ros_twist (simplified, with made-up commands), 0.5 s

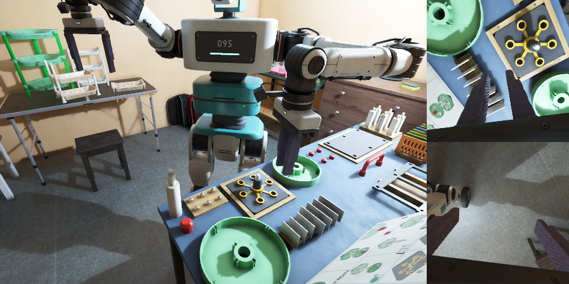R 183 -487 342, 0 0 -100, 0 -100 0, 128. L 439 212 176, -1 0 -100, -93 -37 0, 28. Base. Camera 927 127 517, -85 -18 -50, -21 98 0

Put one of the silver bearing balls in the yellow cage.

right_twist: {linear: {x: 0.000, y: 0.000, z: 0.000}, angular: {x: 0.00, y: 0.00, z: 0.00}}
right_gripper: {position: 0.128}
left_twist: {linear: {x: -0.015, y: -0.199, z: -0.146}, angular: {x: 0.01, y: -0.01, z: 0.45}}
left_gripper: {position: 0.028}
cmd_vel: {linear: {x: 0.000, y: 0.000}, angular: {z: 0.000}}
